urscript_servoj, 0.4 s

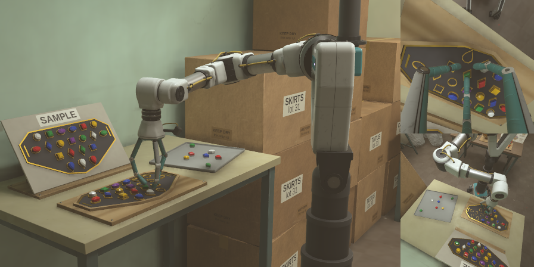R joints 79 43 -91 114 77 -84 9, 534 -141 40, 2 0 -100, 46 89 1, 32, tips 0 -23 200, 19 11 200, -19 10 197. Torso joints 387. Base. Camera 156 1377 569, 14 -96 -23, -99 -15 0
servoj([1.3727, 0.7559, -1.5916, 1.9898, 1.3362, -1.4728, 0.1596])
rq_move(209)
set_thumb([0.000, -0.023, 0.200])
set_index([0.019, 0.011, 0.200])
set_middle([-0.019, 0.010, 0.197])
set_torso([0.387])
set_base([0.000, 0.000, 0.0000])

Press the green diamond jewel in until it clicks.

servoj([1.3578, 0.7491, -1.6008, 1.9708, 1.3343, -1.4633, 0.1483])
rq_move(205)
set_thumb([0.000, -0.022, 0.200])
set_index([0.020, 0.011, 0.200])
set_middle([-0.020, 0.013, 0.201])
set_base([0.000, 0.000, -0.0001])
